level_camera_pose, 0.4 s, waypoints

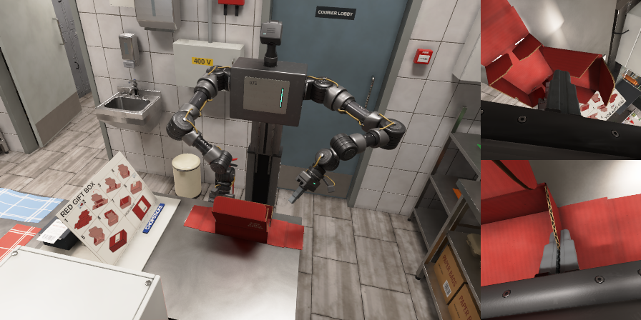R -62 1013 995, -11 83 -55, -98 0 20, 2. L 236 812 913, -60 74 -30, -56 -66 -51, 0. Base. Camera 1930, 2 57 82, 100 -4 0
R485753499489583445402500520002 L559703478440574470444434449000 B500500500

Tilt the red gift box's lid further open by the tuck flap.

R484754499489583445402500520000 L575717483438573471430432478000
